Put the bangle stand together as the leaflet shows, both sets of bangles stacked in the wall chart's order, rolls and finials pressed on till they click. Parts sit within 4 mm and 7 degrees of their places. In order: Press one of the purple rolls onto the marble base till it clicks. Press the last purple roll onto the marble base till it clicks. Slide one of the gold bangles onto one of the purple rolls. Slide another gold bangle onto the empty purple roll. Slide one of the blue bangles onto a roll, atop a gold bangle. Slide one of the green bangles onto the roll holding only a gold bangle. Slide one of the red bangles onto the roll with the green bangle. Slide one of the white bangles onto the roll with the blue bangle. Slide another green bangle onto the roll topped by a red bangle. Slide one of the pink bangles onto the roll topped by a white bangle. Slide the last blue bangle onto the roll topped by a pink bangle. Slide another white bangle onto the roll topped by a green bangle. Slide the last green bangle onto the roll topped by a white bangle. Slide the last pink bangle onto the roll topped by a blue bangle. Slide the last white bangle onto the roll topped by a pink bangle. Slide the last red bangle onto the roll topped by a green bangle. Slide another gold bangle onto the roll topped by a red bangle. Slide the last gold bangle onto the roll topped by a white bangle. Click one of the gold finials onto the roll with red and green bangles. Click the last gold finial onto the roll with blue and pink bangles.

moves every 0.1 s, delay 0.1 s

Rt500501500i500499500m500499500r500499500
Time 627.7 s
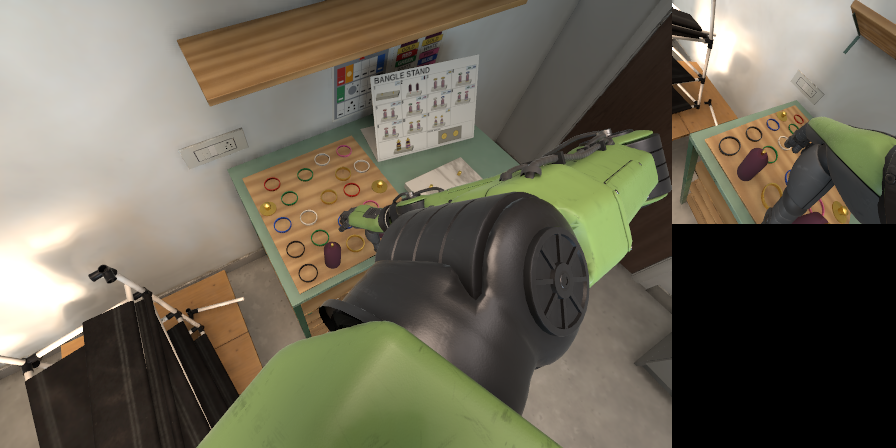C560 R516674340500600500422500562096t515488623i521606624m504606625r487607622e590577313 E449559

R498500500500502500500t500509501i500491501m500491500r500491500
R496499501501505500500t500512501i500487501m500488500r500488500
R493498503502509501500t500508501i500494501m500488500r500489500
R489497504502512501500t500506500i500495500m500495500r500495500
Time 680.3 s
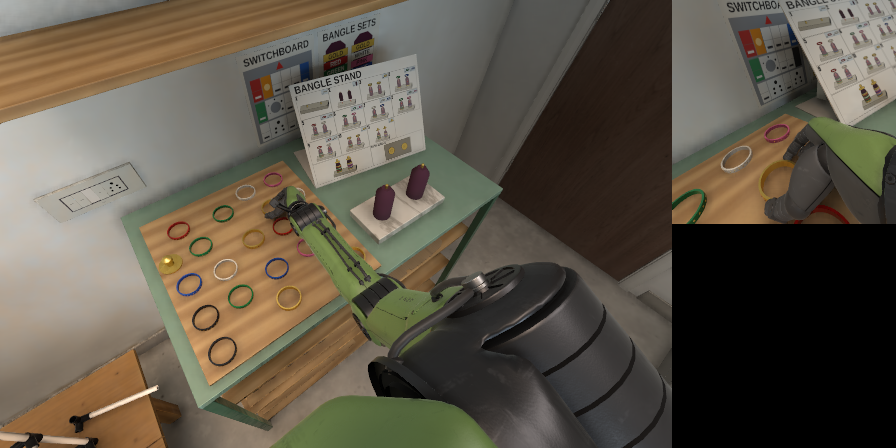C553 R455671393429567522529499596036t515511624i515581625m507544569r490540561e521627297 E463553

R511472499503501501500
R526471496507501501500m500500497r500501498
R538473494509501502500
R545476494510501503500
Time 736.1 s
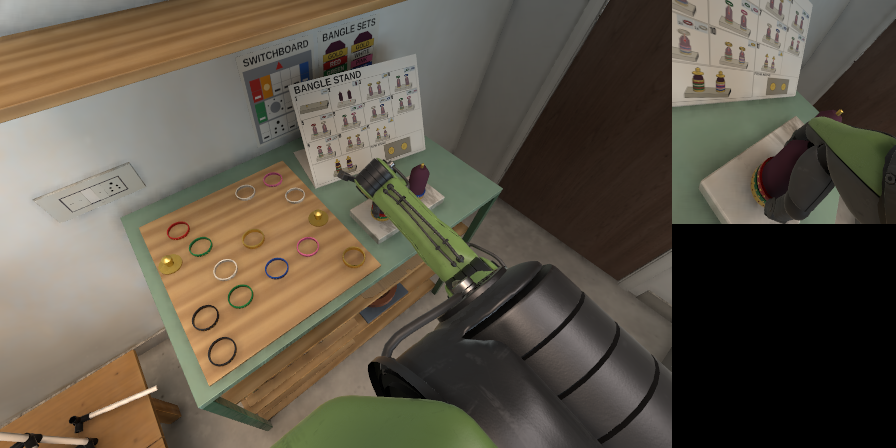C553 R533662385501600500557499582056t515511624i521583625m504582626r488577622e560619303 E463553

Rt500492500i500508500m500509500r500514500
Ri500506500r500512500
hold
R500497500500501500500
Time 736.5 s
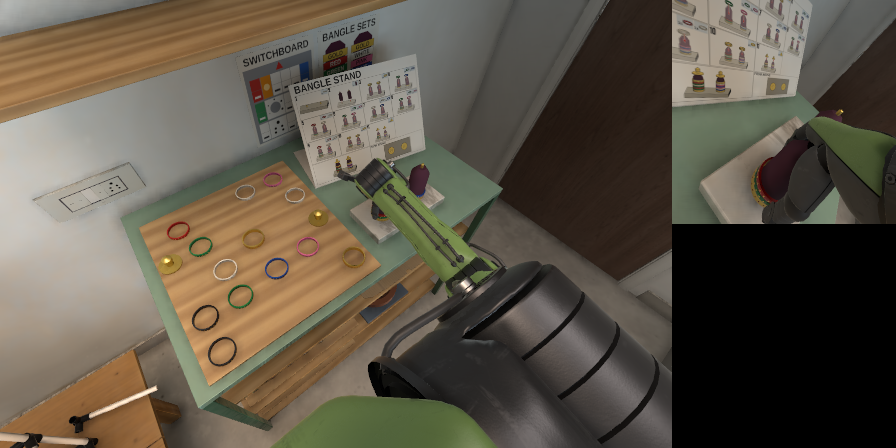C553 R533662385500600500557499582072t515504624i521591626m504590626r488590622e560619303 E463553

R500488500500504500500
R499476500500507500500
R499463500500511500500
R500454500500513500500
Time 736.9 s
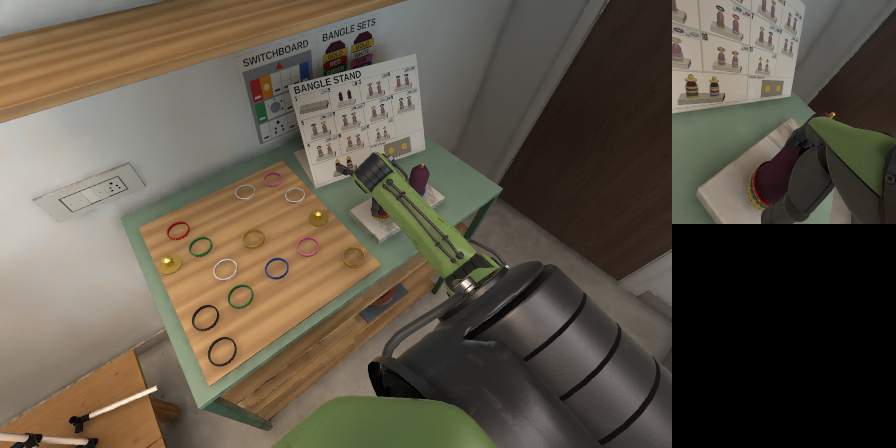C553 R533657385500600501562499579074t515502624i521591626m504592626r488592622e560618304 E463553

R499448500500512500500
R495451502499508500500
R482468508498497502500
R470486514498487503500
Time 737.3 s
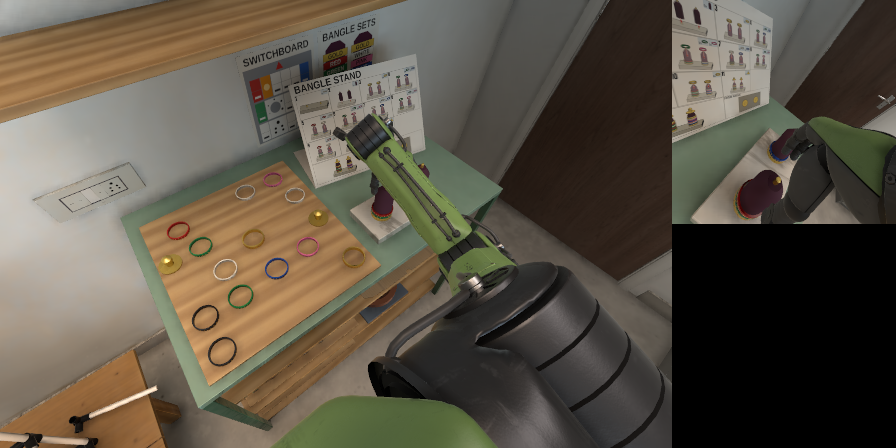C553 R532636386500600501574499568074t515502624i521591626m504592626r488592622e556613313 E463553

R466501515498483503500
R465508515499481502500
R465512514499481502500
R464513514500481502500
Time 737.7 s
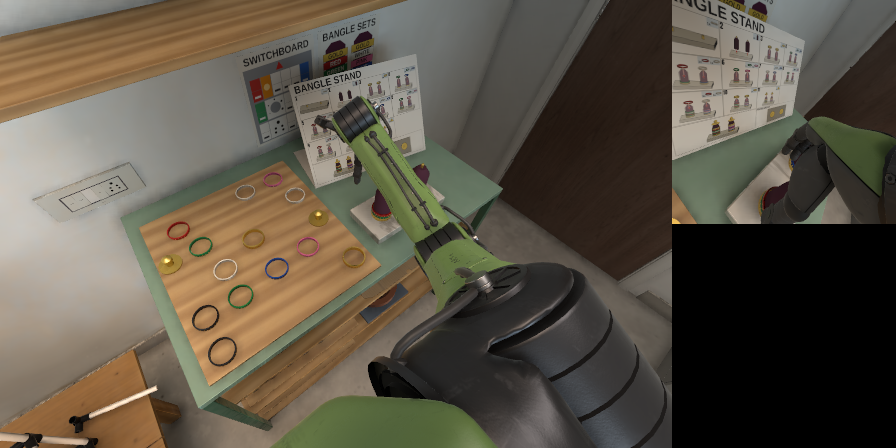C553 R518634392496600497556504583074t515502624i521591626m504592626r488592622e546613316 E463553

R463515513500481502500
R463515513501481501500
R462515512501481501500
R461516511502481500500
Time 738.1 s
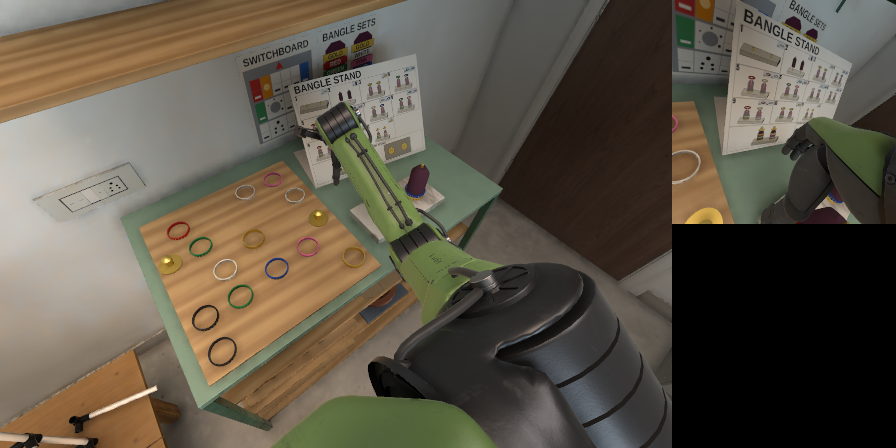C553 R503640398496600495531506595074t515502624i521591626m504592626r488592622e536614317 E463553

R461517511502481500500
R460518510502481500500
R460520509503481499500
R461523508503482499500
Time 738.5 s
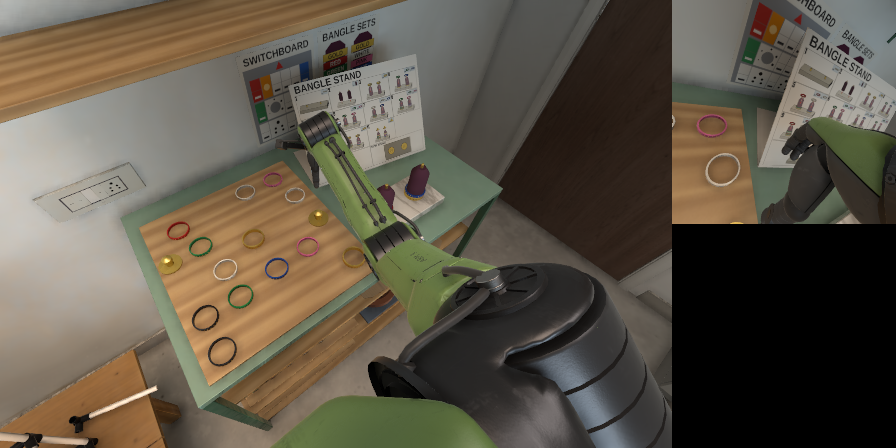C553 R486648402497600496503504600074t515502624i521591626m504592626r488592622e524613317 E463553

R465527507503484499500
R472529505503487499500
R484526502503492500500
R494519501502496500500
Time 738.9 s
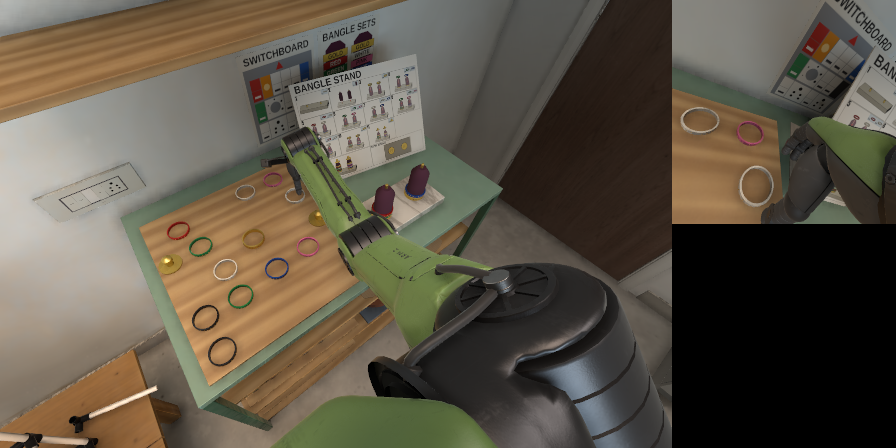C553 R471659405500600499478501598074t515502624i521591626m504592626r488592622e514610318 E463553

R499510500
hold
hold
hold
hold
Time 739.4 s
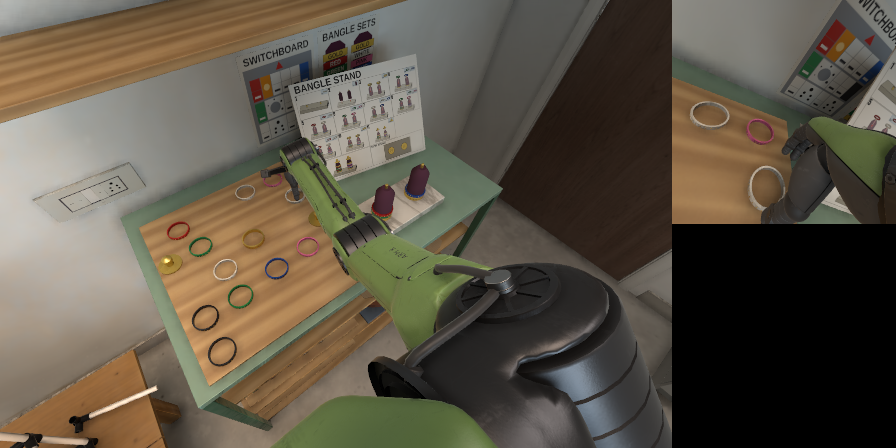C553 R469664406500600501475499597074t515502624i521591626m504592626r488592622e512610318 E463553

R501500500
hold
R501500500
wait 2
R500506499t500502500i500499500m500499500r500499500
R499513499500499500500t500503500r500497500
R499517499t500508500i500496500m500498499
